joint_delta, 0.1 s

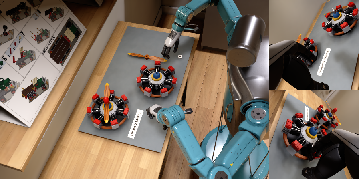R joints 119 84 -95 132 96 -60 5, 425 -263 147, 0 1 -100, 71 70 1, 41, tips 15 19 125, 21 75 125, 4 75 125. L joints 89 54 -48 112 91 -85 4, 496 201 215, 0 0 -100, -62 78 1, 63, tips 15 -8 124, 21 -86 125, 4 -86 126. Torso joints 211. Base. Camera 491 908 1427, 8 -59 -81, -100 -3 -7

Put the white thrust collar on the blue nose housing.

R460604483506536514348487t500511498i500494499m500496499 L500500500500500500500501t500500500i500500500m500500500 B500500500
